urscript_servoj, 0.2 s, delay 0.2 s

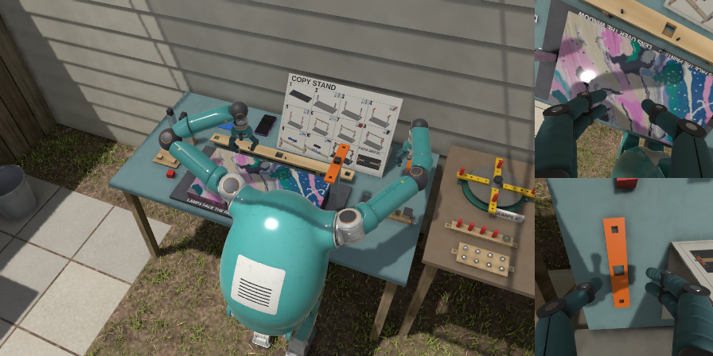R joints 119 64 -84 52 100 -88 -75, 674 -358 794, 1 1 -100, 1 100 1, 59, tips 0 -39 145, 12 38 146, -12 38 146. L joints 146 108 -77 132 -61 103 -12, 360 309 954, 9 4 -100, 34 -94 0, 48, tips 0 33 145, 12 -32 146, -12 -32 146. Torso joints 293. Base. Camera -854 -395 2346, 59 29 -75, 40 -92 -4
servoj([2.0829, 1.1228, -1.4636, 0.9113, 1.7512, -1.5389, -1.3081]) # right
rq_move(135) # right
set_thumb([0.000, -0.039, 0.145]) # right
set_index([0.012, 0.038, 0.146]) # right
set_middle([-0.012, 0.038, 0.146]) # right
servoj([2.5528, 1.8858, -1.3519, 2.3050, -1.0696, 1.8033, -0.2066]) # left
rq_move(159) # left
set_thumb([0.000, 0.033, 0.145]) # left
set_index([0.012, -0.032, 0.146]) # left
set_middle([-0.012, -0.032, 0.146]) # left
set_torso([0.293])
set_base([0.000, 0.000, 0.0000])

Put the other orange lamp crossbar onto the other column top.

servoj([2.0570, 1.0478, -1.4616, 0.7510, 1.7399, -1.5291, -1.4091]) # right
rq_move(133) # right
set_thumb([0.000, -0.038, 0.145]) # right
rq_move(158) # left
set_index([0.012, -0.031, 0.146]) # left
set_middle([-0.012, -0.031, 0.146]) # left
